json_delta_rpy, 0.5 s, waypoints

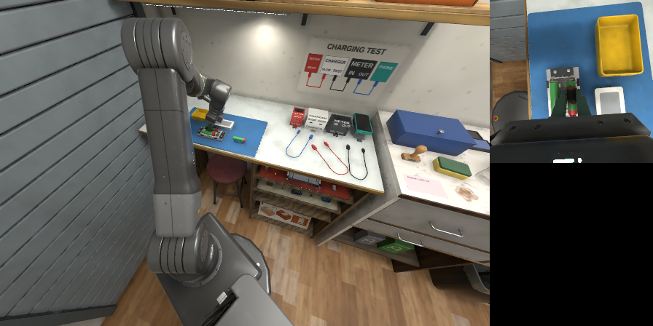R 492 -394 44, 34 18 -92, 47 -88 0, 17. Base. Camera -115 -55 602, 44 -43 -79, -70 -72 0

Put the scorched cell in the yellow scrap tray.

{"arm": {"position": {"x": 1.1, "y": -1.1, "z": 18.3}, "rotation": {"roll": 0.1, "pitch": 0.0, "yaw": 0.0}, "grip": 0.00}}
